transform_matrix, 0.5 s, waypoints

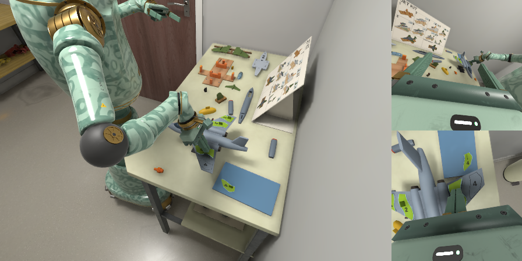R 349 -383 906, 38 -27 -89, -58 -81 0, 0. L 324 239 1128, 54 -84 -12, -77 -54 35, 110. Base. Camera 223 -838 1540, 13 65 -75, 98 -22 -2
right matrix: 0.720 -0.582 0.378 0.349 -0.518 -0.813 -0.266 -0.383 0.462 -0.005 -0.887 0.906; gripper: 0.000
left matrix: 0.355 -0.766 0.536 0.324 0.094 -0.541 -0.836 0.239 0.930 0.348 -0.120 1.128; gripper: 0.110
base: 0.000 0.000 0.000

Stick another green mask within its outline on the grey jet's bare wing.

right matrix: 0.726 -0.583 0.366 0.349 -0.518 -0.813 -0.267 -0.384 0.453 0.005 -0.892 0.892
left matrix: 0.355 -0.766 0.536 0.324 0.094 -0.541 -0.836 0.239 0.930 0.347 -0.120 1.128
